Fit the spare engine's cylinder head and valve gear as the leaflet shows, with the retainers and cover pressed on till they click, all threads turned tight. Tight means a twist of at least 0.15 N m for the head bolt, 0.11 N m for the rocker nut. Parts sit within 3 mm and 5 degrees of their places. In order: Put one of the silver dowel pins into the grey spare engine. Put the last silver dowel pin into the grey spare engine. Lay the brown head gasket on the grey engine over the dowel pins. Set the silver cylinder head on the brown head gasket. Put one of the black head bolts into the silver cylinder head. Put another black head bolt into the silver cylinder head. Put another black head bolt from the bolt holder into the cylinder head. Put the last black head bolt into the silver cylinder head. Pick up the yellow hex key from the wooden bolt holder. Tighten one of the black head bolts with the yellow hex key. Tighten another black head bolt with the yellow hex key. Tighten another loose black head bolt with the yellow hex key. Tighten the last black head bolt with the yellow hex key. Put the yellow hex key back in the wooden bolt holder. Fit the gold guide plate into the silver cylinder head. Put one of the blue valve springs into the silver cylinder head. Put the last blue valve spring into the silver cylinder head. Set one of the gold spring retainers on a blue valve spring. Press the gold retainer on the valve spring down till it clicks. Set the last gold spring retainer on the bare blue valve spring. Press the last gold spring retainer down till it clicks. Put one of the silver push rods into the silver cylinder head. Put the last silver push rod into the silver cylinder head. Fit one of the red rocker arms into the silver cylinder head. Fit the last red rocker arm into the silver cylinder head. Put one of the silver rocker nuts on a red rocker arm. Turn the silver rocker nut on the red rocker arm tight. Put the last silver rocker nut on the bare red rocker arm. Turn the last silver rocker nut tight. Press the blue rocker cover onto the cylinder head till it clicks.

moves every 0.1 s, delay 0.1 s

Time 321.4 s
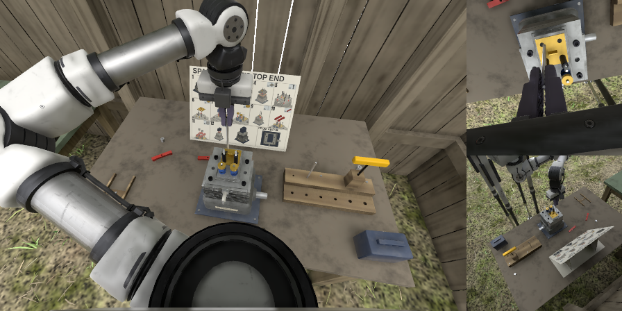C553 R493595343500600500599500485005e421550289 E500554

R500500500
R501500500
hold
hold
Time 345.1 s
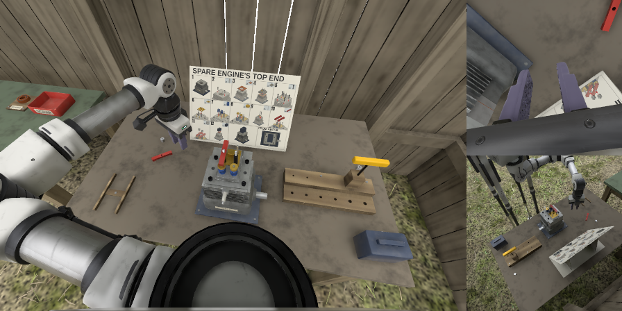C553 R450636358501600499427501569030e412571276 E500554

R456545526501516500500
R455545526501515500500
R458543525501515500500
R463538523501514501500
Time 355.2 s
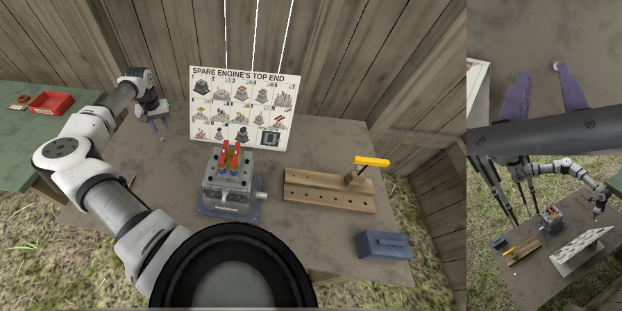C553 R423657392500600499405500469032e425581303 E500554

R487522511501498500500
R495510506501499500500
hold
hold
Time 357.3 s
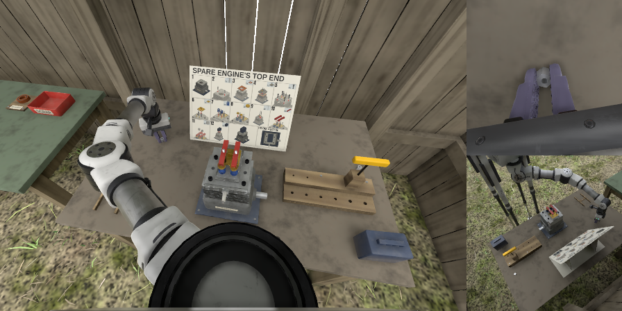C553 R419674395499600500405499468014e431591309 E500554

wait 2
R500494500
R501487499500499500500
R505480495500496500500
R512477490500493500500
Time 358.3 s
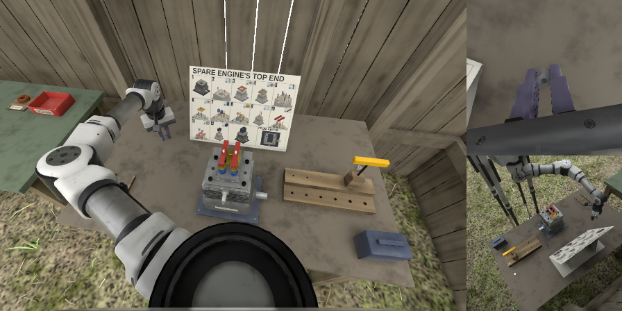C553 R430660386499600501414499449014e423583299 E500554

R543463463499475500500
R544462463499475500500
R544462463499476499500
R544462463499476499500
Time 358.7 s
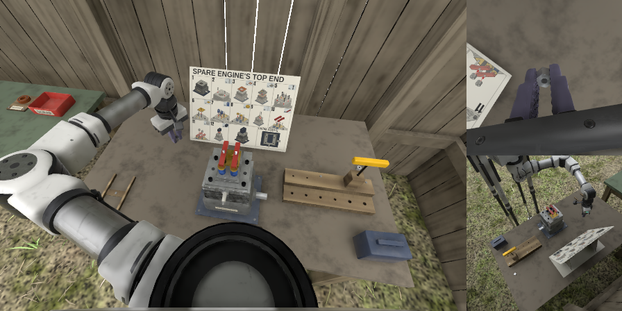C553 R449643370499600500439500421014e416571286 E500554

R544462463499475500500
R545462463499475500500
R545462463500475499500
R544462463500475499500
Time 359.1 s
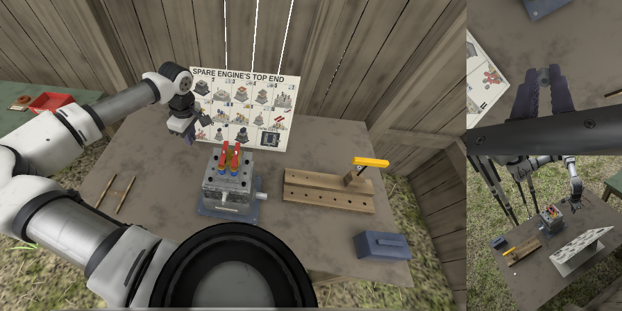C553 R467628355499600501468500405014e415561281 E500554

R544462463499475500500
R544463464499476500500e506474498
R541466467499478499500
R535470471500481499500
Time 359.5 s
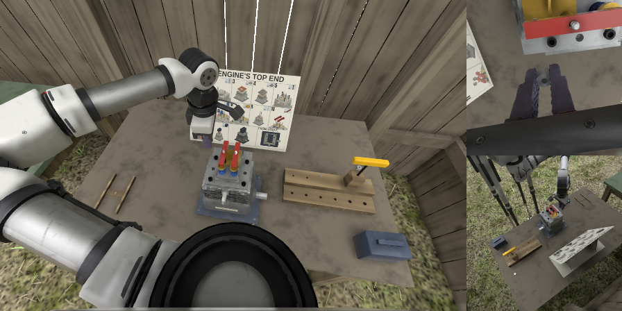C553 R483613341499600500501500400014e417549280 E500554

R525477479499486499500
R517486487499491499500
R509493494
R503497499500498500500
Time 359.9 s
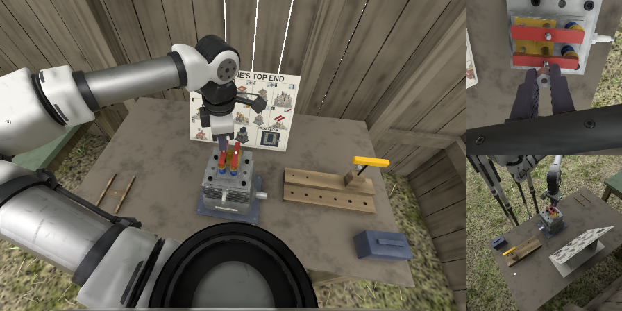C553 R491606335500600500515500401014e419543280 E500554

hold
hold
hold
R500505500
R500509499
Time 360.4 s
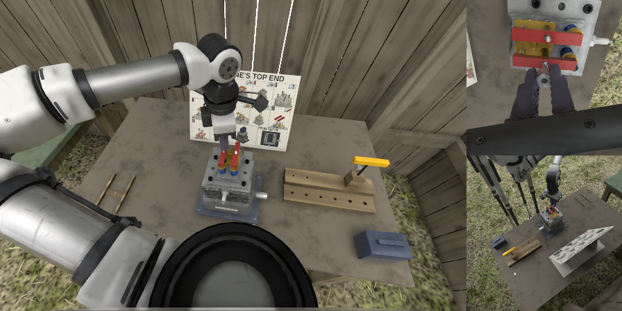C553 R491606335500600500516500401014e419543280 E500554

R500511499
R500510500
R500510500
R500508500
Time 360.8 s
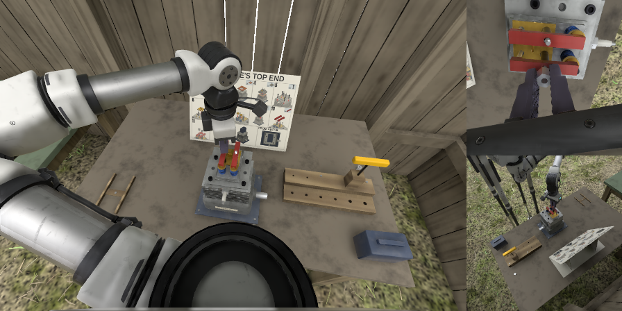C553 R491611335500600500516500401014e419544280 E500554

R500505500
R500502501
hold
hold
R500502501500524500500
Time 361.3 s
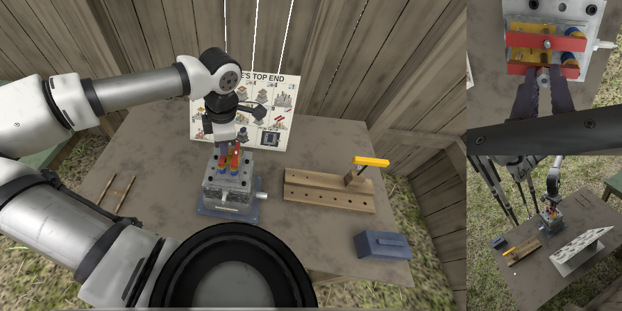C553 R491612335500600500516500401014e419545281 E500554

R500502501500548500500
R500502501500562500500e494527507
R500502501500563500500
R500502501500564500500
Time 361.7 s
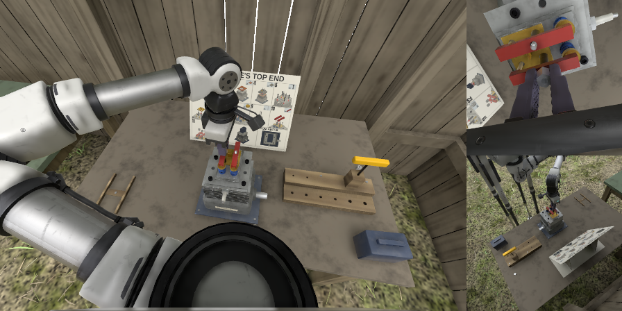C553 R491612335500600500456500410014e417553283 E500554

R500502501500564500500
R500502501500564500500
R500502501500564500500
R500502501500564500500
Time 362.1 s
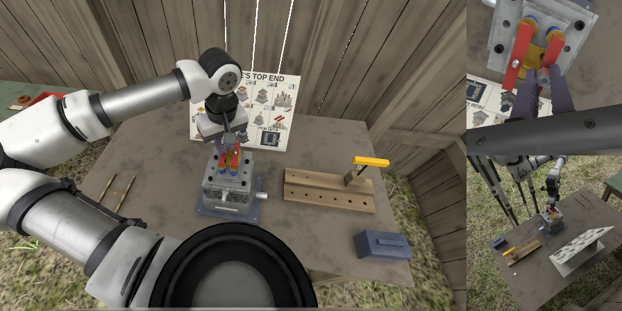C553 R491612335500600500403500476014e416560284 E500554

R500502501500564499500
R500502501500564499500
R500502501500564500500e500504501
R500502500500564500500
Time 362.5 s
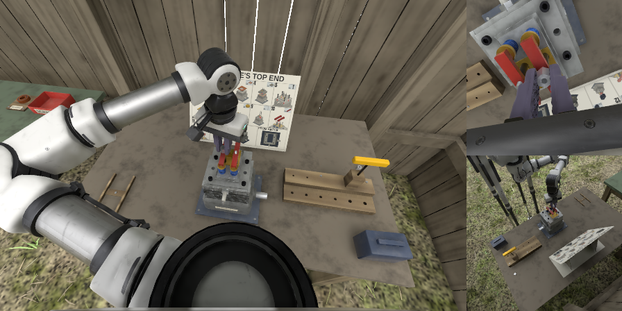C553 R491612335500600500419500559014e416566286 E500554

R500502500500564500500e500506501
R500502500500564500500e500498499
R500502500500564500500e500497499
R500502500500564500500
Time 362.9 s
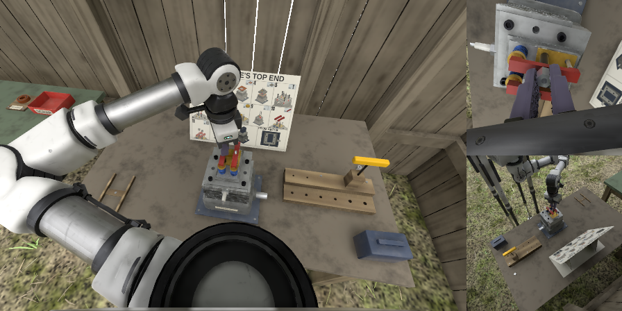C553 R491612335500600500493500600014e416565285 E500554

R500502500500564500500e500498499
R500502500500564500500
R500502500500564500500e500504501
R500502500500564500500e500500500
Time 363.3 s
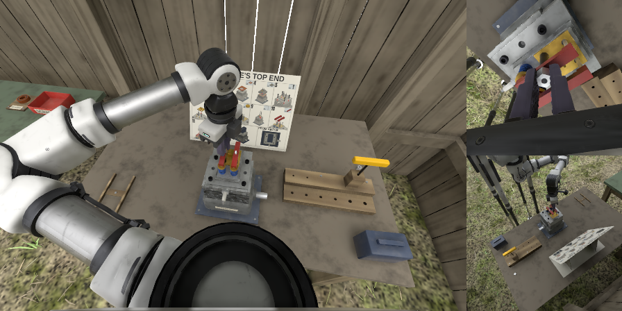C553 R491612335500600500572500570014e416567286 E500554

R500502500500564500500e500496499
R500502500500564500500
R500501500500564500500e501501501
R499501500500564500500e500494498
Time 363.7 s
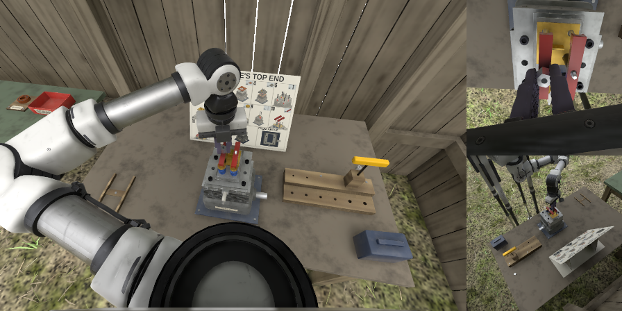C553 R491612335500600500600500490014e416566286 E500554

R499501500500560500500
R499501500500539500500
R499501500500517500500
hold
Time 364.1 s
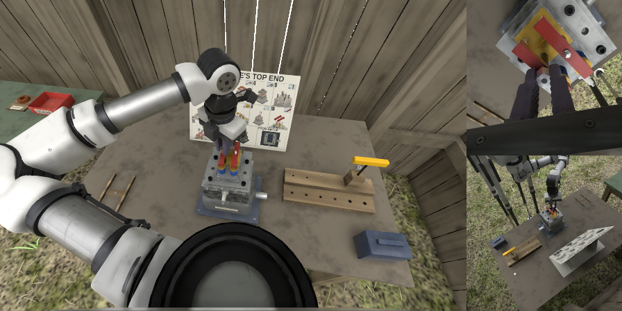C553 R491612335500600500572500430014e416566286 E500554

hold
R499501500500499500510
R499501500500499500508
hold
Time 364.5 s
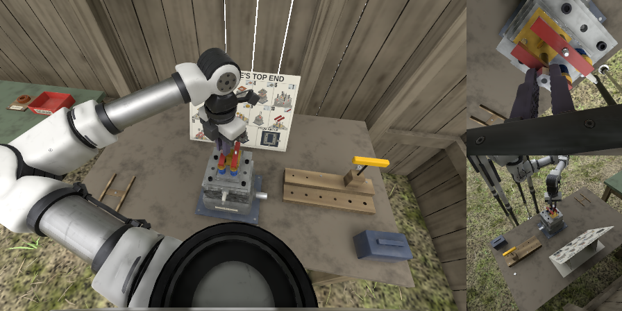C553 R491612335500600500571500430020e416567286 E500554

hold
R500500500500496500500
R501500500500476500500
R500500500500453500500
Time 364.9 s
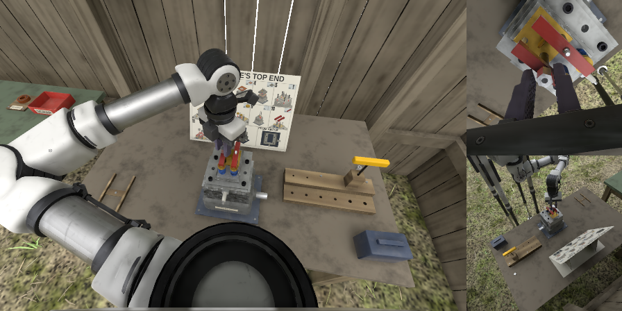C553 R491612334500600500579500438022e416566285 E500554

R500500500500439500500
R500500500500437500500
R500499500500437500500
R500499500500437500500
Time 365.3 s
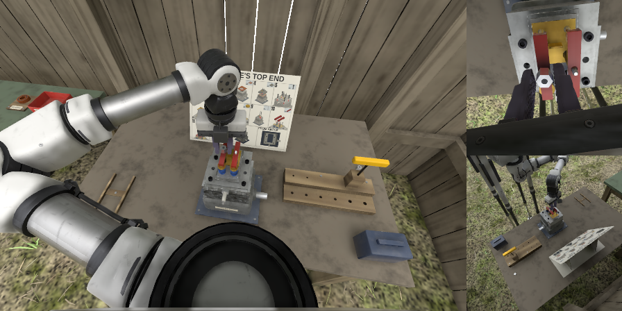C553 R491612334500600500598500518022e416559284 E500554

R500500500500436500500
R501500500500436500500
R501500501500436500500
R500500500500437499500
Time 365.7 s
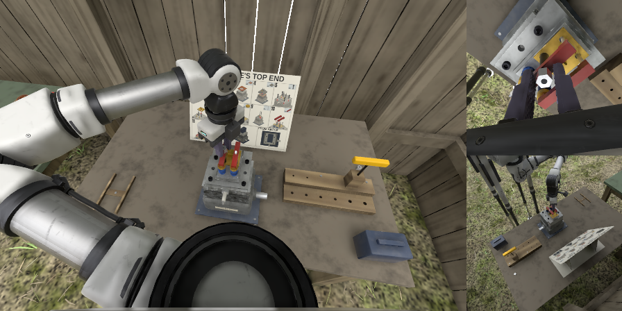C553 R491612335500600500549500587022e417550282 E500554

R500500500500437499500e503484494
R500500500500437500500e501493497
R500500500500436500500e502494499
R500500500500436500500e500502501
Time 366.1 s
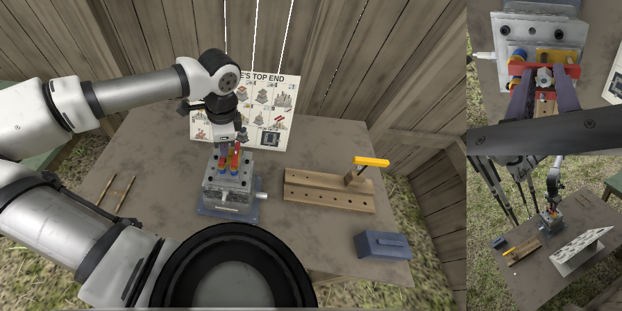C553 R491612335500600500465500594022e418546280 E500554

R500499500500436500500e500499500
R500500500500437500500e499506502
R500500500500437500500
R500500500500437500500e499504501
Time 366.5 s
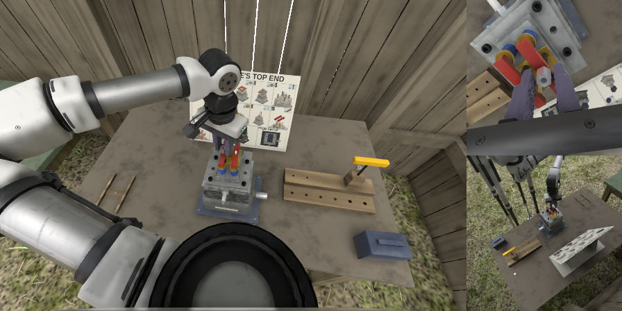C553 R491612335500600500406500534022e418546280 E500554

R500499500500436500500e501499500
R500500501500436500500e500503502
R500500500500436500500e501498500
R500500500500437500500e499503501
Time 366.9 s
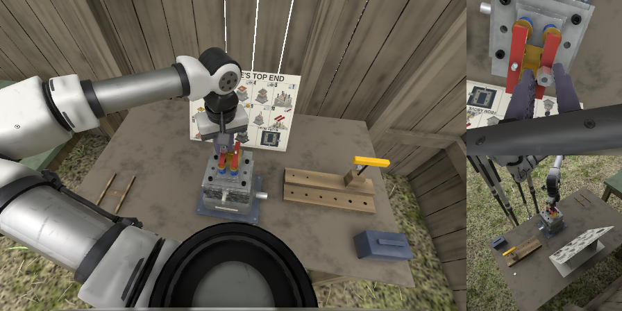C553 R491612335500600500414500449022e418546281 E500554

R500500500500437500500e500501501
R500500500500441500478
R500500500500460500500
hold
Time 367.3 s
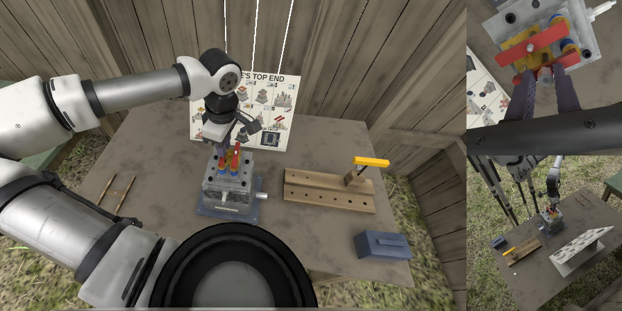C553 R491612334500600500472500404015e419544280 E500554

R500500501500497500500
hold
hold
R500500501500525500500e496513503
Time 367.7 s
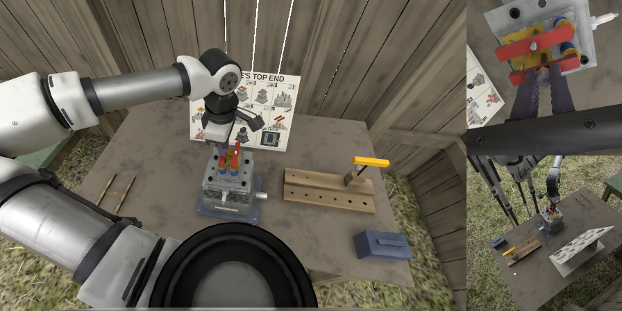C553 R491612334500600500475500403014e419544280 E500554

R500500501500549500500
R500500501500563500500
R500500501500564500500
R500500501500564500500
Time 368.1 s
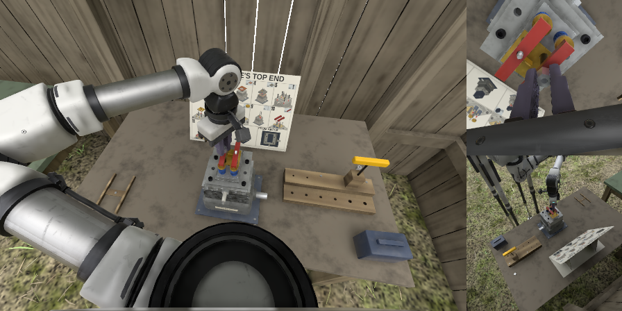C553 R491612334500600500423500436014e417550282 E500554

R500500501500564500500
R500500501500564500500
R500500501500565500500e498523506
R500500500500565500500
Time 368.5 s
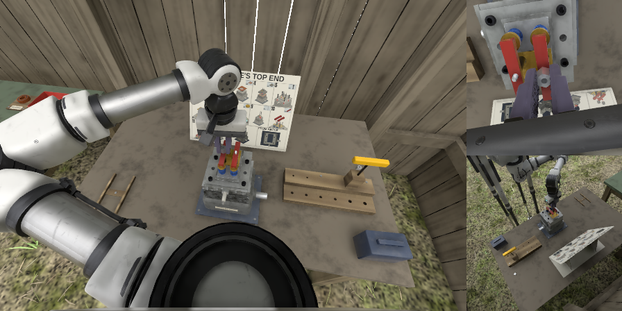C553 R491612334500600500404500528014e416560284 E500554

R500500500500564500500
R500500500500564500500
R500500500500564500500e500504501
R500500500500564500500e500500500
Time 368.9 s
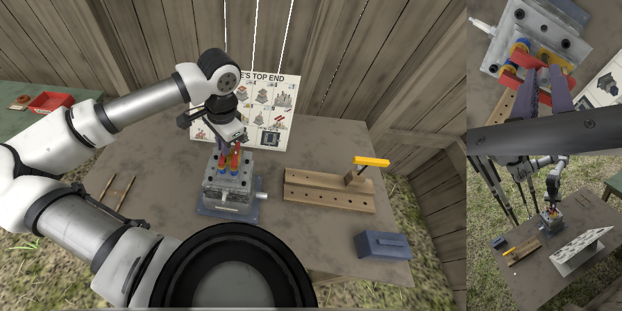C553 R491612334500600500461500592014e416566285 E500554

R500500500500563500500
R500500500499563500500e499500500
R500500500499564500500e499496499
R500501500500564500500
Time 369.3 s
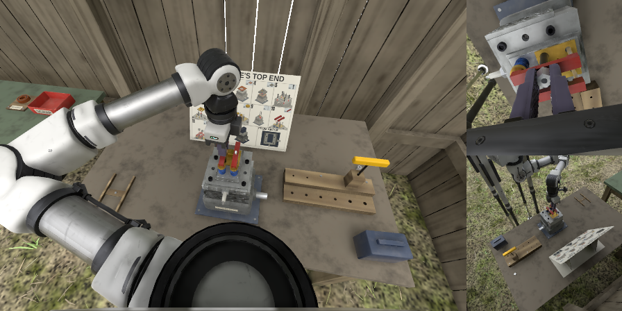C553 R491612335500600500545500589014e416565285 E500554

R500500500500564500500e500500500
R500500500500563500500e500496499
R500501500500563500500
R500501500499564500500e500497500
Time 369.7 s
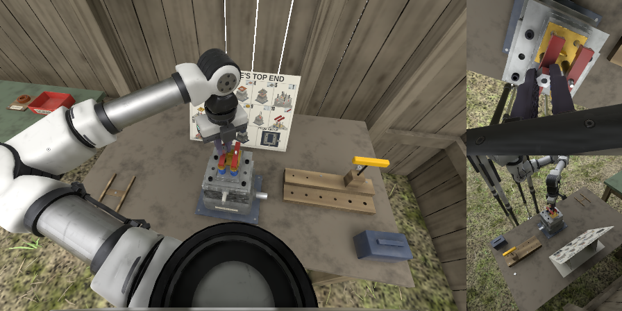C553 R491612335500600500597500523014e416566286 E500554

R500501500499564500500e499496499
R499501500500564500500
R499501500500559500500
R499501500500539500500
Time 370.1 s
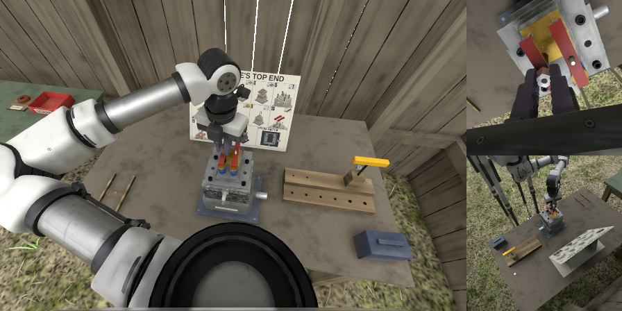C553 R491612334500600500581500441014e416567286 E500554

R500501500500517500500
hold
hold
R499501500500499500510
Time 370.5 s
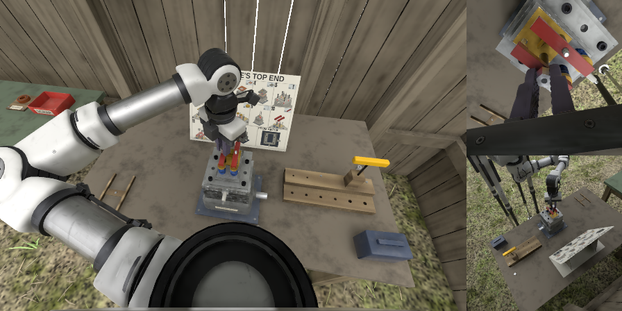C553 R491612335500600500571500430014e416568286 E500554

R499501500500499500508
hold
hold
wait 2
R500499500500496500500
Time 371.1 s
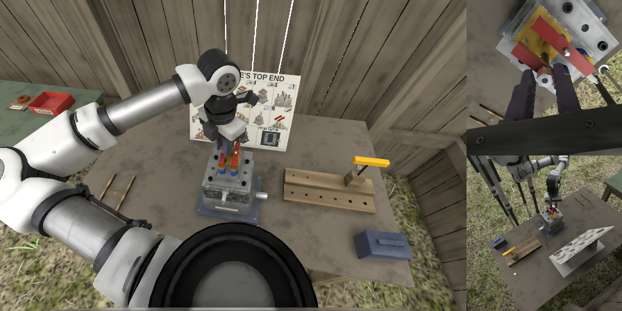C553 R491612334500600500571500430022e416569286 E500554

R500499500500476500500
R500499500500453500500
R500500500500440500500
R501500500500437500500
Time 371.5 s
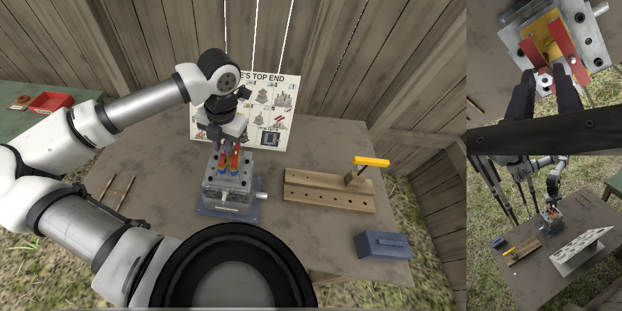C553 R491612335500600500597500475022e416564285 E500554

R501500500500436500500
R500500500500436500500
R500500500500437500500
R500500500500437499500
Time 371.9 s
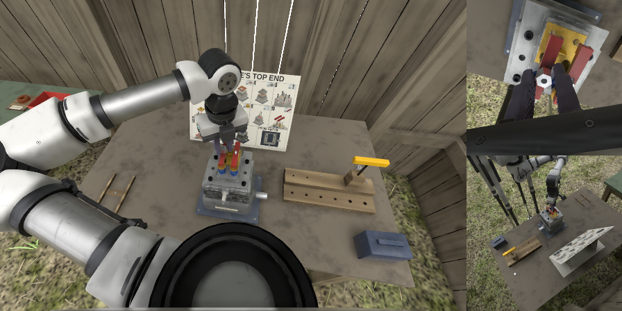C553 R491612334500600500582500558022e416557283 E500554

R500499500500436500500
R500499500500436500500
R501500500500437500500
R500500500500437500500e503486496
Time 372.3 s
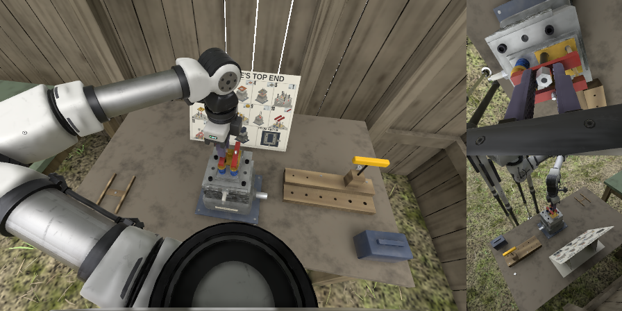C553 R491612334500600500508500600022e418548281 E500554

R500500500500437500500e501493498
R500500500500436500500e500496498
R500500500500436500500e500500500
R500500500500436500500e501497499
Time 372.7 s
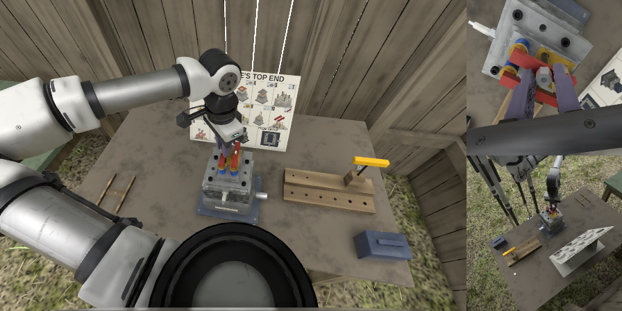C553 R491612334500600500429500570022e418546281 E500554

R500500501501437500500e499502500
R500500500500437500500e501498500
R500500500500437500500e499505502
R500500500500436500500e501498500
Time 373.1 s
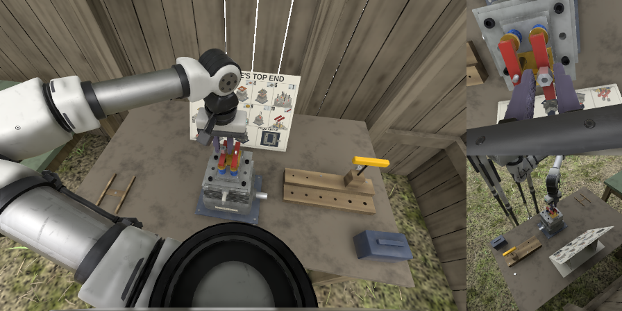C553 R491612335500600500400500491022e418546281 E500554

R500500500500436500500e500503501
R500499500500436500500e501498500
R500500500500437500500e501500501
R500500500500441501478e499501501
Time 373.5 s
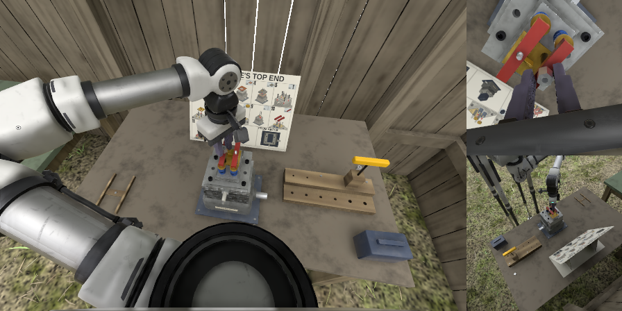C553 R491612335500600500443500418022e418546281 E500554

R500500500500461500500
R500500500500483500500
hold
R500500500
